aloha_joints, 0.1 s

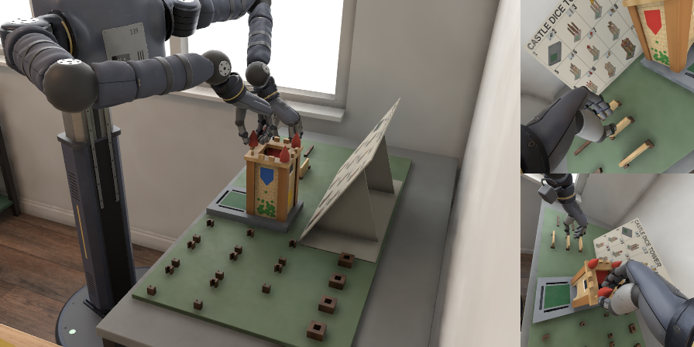R joints 91 20 -95 104 80 -49 15, 459 92 248, 1 0 -100, 31 95 0, 17, tips 15 32 125, 21 64 125, 4 64 125, -12 59 122, -27 61 109. L joints 70 92 -111 136 15 -50 85, 356 354 104, -1 0 -100, -99 -15 1, 16, tips 15 -31 125, 21 -62 125, 4 -62 125, -13 -63 122, -28 -65 109. Torso joints 764. Base. Camera 1214 -785 784, -56 68 -48, 76 65 2
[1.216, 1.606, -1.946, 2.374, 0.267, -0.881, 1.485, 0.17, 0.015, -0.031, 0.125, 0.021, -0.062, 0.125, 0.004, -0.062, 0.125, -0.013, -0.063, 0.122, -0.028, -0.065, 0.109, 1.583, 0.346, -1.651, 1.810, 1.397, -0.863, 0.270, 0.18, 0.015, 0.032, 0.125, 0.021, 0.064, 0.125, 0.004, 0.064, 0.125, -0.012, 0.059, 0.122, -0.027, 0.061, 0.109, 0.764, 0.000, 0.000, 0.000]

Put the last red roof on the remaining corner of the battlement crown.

[1.216, 1.605, -1.946, 2.374, 0.267, -0.881, 1.485, 0.16, 0.015, -0.031, 0.124, 0.021, -0.063, 0.125, 0.004, -0.062, 0.125, -0.013, -0.063, 0.122, -0.028, -0.065, 0.109, 1.565, 0.352, -1.657, 1.811, 1.388, -0.851, 0.266, 0.02, 0.015, 0.038, 0.123, 0.021, 0.061, 0.124, 0.005, 0.062, 0.125, -0.012, 0.059, 0.122, -0.027, 0.061, 0.110, 0.764, 0.000, 0.000, 0.000]
